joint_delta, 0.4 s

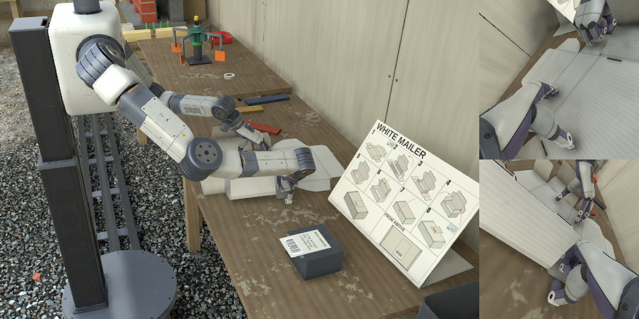R joints 42 31 -45 53 87 -72 -86, 581 -242 -4, 0 0 -100, 7 100 0, 7, tips 16 17 106, 20 35 72, 6 44 74, -10 40 66, -21 39 60. L joints 24 8 -45 87 8 -63 23, 543 -14 15, 2 -1 -100, -92 40 -2, 96, tips 15 12 123, 21 -106 124, 3 -106 125, -12 -107 122, -28 -104 102. Torso joints 762. Base. Camera 103 -1384 883, 23 82 -52, 96 -27 1

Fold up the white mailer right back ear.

R502485495501491506513499t500499500i500500500m500500500r500500499l500500500 L503499500486509501495500t500500501i500500500m501499500r500500500l500500500 T499 B500500500
